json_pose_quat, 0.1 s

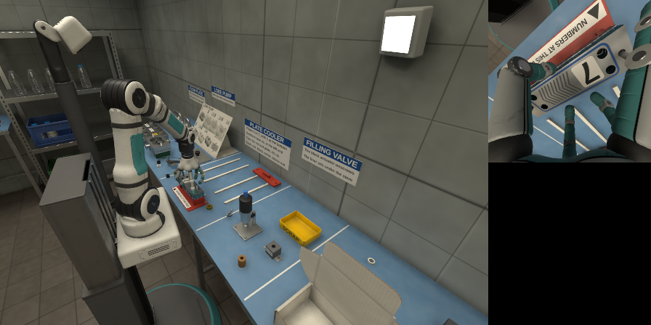R 304 276 85, -2 -1 -100, 99 15 -2, 72, tips 0 -44 146, 113 -37 129, 26 36 146, -26 36 147, -112 -36 130. Base. Camera 109 -734 786, 38 77 -51, 90 -45 0
{"arm": {"position": [0.304, 0.276, 0.085], "rotation": [0.003, -0.651, -0.759, 0.009], "gripper": 0.072, "thumb": [0.000, -0.044, 0.146], "index": [0.113, -0.037, 0.129], "middle": [0.026, 0.036, 0.146], "ring": [-0.026, 0.036, 0.147], "little": [-0.112, -0.036, 0.130]}, "base": [0.000, 0.000, 0.000]}

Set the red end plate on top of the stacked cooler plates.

{"arm": {"position": [0.305, 0.276, 0.101], "gripper": 0.073, "middle": [0.026, 0.036, 0.147], "ring": [-0.025, 0.035, 0.146], "little": [-0.112, -0.036, 0.129]}}
